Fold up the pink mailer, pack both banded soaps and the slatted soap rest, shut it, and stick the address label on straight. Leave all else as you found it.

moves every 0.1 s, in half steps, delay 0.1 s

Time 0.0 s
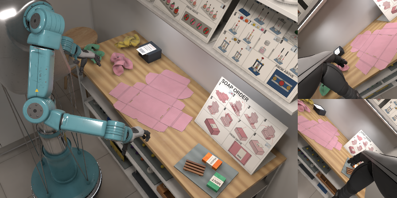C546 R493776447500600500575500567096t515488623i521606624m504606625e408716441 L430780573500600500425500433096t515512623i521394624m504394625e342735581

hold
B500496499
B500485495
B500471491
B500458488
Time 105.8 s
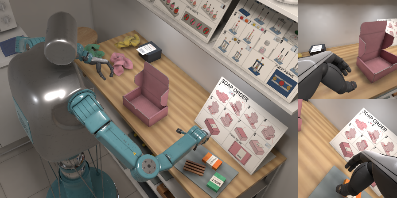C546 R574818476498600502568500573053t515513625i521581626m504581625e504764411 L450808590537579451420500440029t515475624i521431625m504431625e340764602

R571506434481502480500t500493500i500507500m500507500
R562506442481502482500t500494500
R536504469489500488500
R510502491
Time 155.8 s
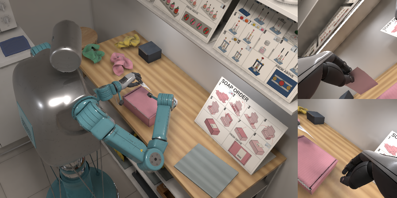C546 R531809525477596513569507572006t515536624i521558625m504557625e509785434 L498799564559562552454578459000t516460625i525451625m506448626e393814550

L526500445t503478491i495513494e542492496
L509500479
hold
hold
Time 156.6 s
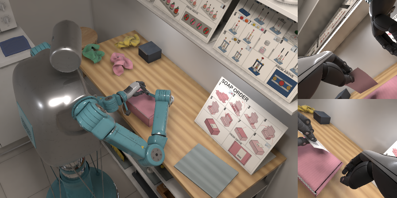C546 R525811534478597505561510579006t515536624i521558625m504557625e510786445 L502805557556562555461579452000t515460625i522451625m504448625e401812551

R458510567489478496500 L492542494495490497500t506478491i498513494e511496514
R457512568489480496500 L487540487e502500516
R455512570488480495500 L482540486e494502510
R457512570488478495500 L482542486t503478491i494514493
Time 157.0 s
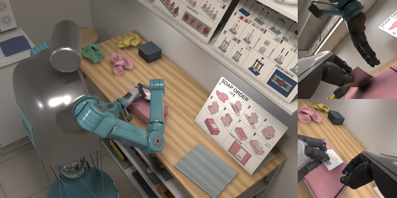C546 R516814549481598493549516586006t515536624i521558625m504557625e510786462 L500814555555562556464578449000t518460625i527451625m504449625e402812554

R457510568489478496500 L487542489i493515493
R459514563489480496500 L492540492t501484494i494510495m501507497
R474528539 L495526495i497510496
R491542514500496498500 Li499510496m501505497
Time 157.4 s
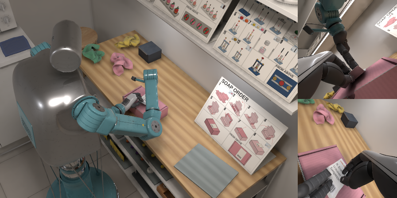C546 R508817561485597483537521590006t515536624i521558625m504557625e508784476 L498821553555562556464578449000t518460625i522450625m504450625e400812552

R500544500 Lt501484494
R501532498 Lt500488496i498508497m500504498
R500520498 Lt500496499i500503499m500502500
R499516496m500503501 L498498499t500501500i501499500m500500501
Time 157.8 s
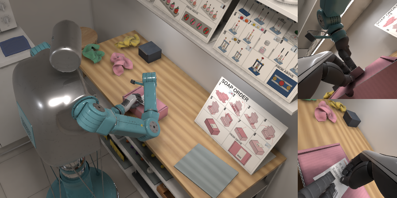C546 R508823561486598485537520591004t515536624i521555624m504555624e506786475 L497821553555562556464578449000t518460625i521450626m504449625e400812552

Ri501503502m500504502 L498496499t500501500i501498500m500499500
Ri501504502 L498494499t500499500i501500500m500501500
Ri501505502m500505503 L500494500t500499499i500499500m500500499
Ri501506502m500506503 L500494500t500501499i500498500m500498499
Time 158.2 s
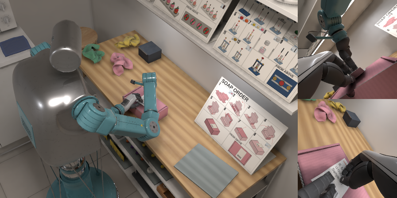C546 R508823561486598485537519591003t516536624i521554624m504555624e506786475 L497821553555562556464578449000t518462626i523448626m504449626e399813552

Ri501507502 L500492500t499507499i500491500m500491500
Ri501508502m500507503 L500492500t497512498i500487500m500487500
Rt499500501 Lt496512498i499489500
Ri501509503m499507504 L497496497t496509498m500494500
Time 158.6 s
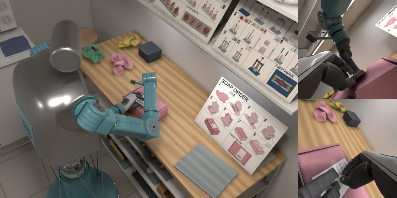C546 R508823561486598485537520591004t516536624i521555624m505555624e506786475 L497820553555562556464578449019t517472624i522438625m504437625e400812553

Rm499508504
Ri500510503 Lt496503499
L497498495t496501500
R501516496t499500500i500511503m499508504 L495498495t497500500
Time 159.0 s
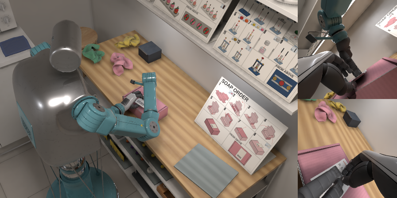C546 R508822561486598485537520591004t515536625i521555625m504556624e506786475 L497820553555562556464578449025t515476623i521435625m504436625e400812553

Ri501511503m500509504 Lt497499500
Ri501512503 Lt500497501
Rm500509504 Lt502496501
Ri501512503 L502502501
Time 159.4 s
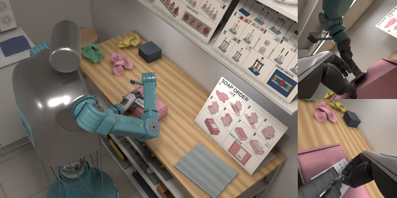C546 R508822561486598485537519591005t515536625i521556625m504556625e506786475 L496819552555562556464578449023t514474624i521435625m504436625e399813552

Ri501512503m500509504
Ri501512503
Ri501513503m500510505
L505502503
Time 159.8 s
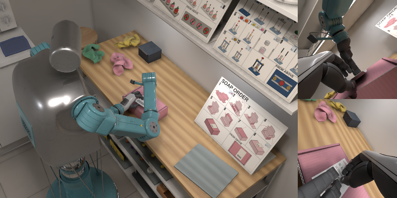C546 R508822561486598485537519591005t515536625i521556625m504557625e506786475 L496819552555562556464578449021t515472624i521435625m504436625e399813552

hold
Rm499510504
Ri501513502
hold
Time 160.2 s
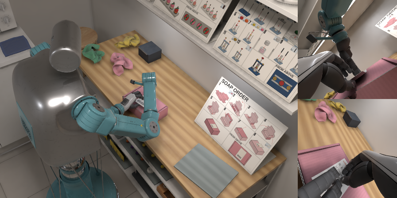C546 R508822561486598485537519591006t515536625i521557625m504557625e506786475 L497820553555562556464578449021t515472624i521435625m504436625e399813552

Rm499511504 L491500506
Ri501512503 L471500517
R511516493i501511503 L454500540498500500500i500499500m500499500
R528514487497502503500 L442496569497502505500e437504562
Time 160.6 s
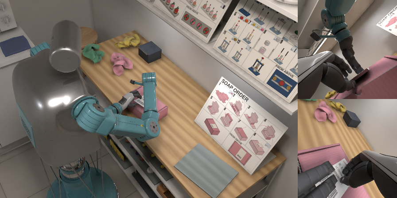C546 R508822561486598485537519591007t515536625i521559625m504558625e506786475 L491819556555562556464578449021t515472624i521435625m504435625e393813556

R525514476496504501500 L447492587495506512500t500503500i500496500m500496500e435496579
R495516460i500508502m500509504 L461488587490510519500e443486581
R467520448i500505502m500506504 L472486583489512523500t500506500i500495500m500495500e454480577
R452522446i500500501m500503502 L476484580487514524500m500496500e461474577
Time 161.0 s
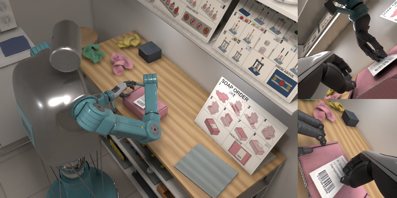C546 R508821555487598486538518591015t515536625i522568628m504565628e507787470 L481817574550572548451569447028t515475624i521431625m504431625e381811573

R444524454i500496500m500500501 L478484579485514522500t500505500i500496500m500495500e467470578
R442526464i500494499m500499500 L481484576484512518500t500504500i500496500m500496500e474466574
R443524487i500494499m501498500 L482486572481508517500t500504500i500495500m500496500e477462567
R448520516i500495498m501499500 L484486570478506513500t500505500i500495500m500496500e480458562
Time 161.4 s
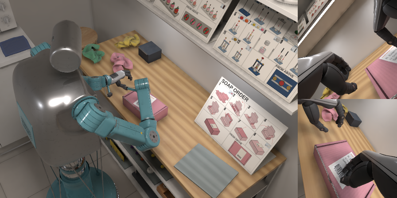C546 R498822550487598486539518590009t515536625i521561627m504560626e505791465 L477814590543584534437555444038t515480624i521426625m504426625e375804589

R468518536i500497499 L485486567478504511500i500496500m500496500e479456560
R505512546m500503502 L485486567478504511500t500505500i500495500m500495500
R533508546i500504501 L485488567477504514500t500504500
R547506544i500506501 L487488567476506512500t501506500i500495500m500495500
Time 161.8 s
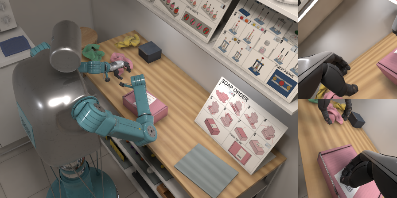C546 R497823558486598484538521590002t515536625i521553624m505553624e503790474 L473812603536592518431539439049t515485624i522421625m504421625e370794601

R553506543i501507502m499508504 L490490554481504509500m500496500
R556506544i501508502m499510504
R544488531t501497499i501510502m499513504 L499500506
R524456507i500512502m499515504
